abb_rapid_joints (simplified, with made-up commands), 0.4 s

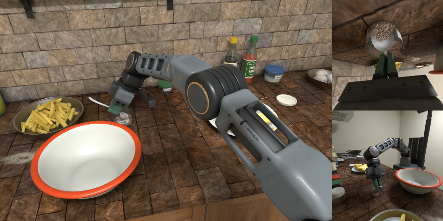R joints -21 62 45 32 60 -74, 658 323 57, 7 53 -85, -99 14 0, 5. Torso joints 502. Camera -62 287 526, 81 -16 -57, -21 -98 -1
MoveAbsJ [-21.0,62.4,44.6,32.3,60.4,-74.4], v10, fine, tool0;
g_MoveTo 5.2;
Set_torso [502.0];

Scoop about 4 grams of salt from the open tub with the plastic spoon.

MoveAbsJ [-23.5,68.7,30.2,20.1,70.3,-63.7], v150, fine, tool0;
g_MoveTo 0.2;
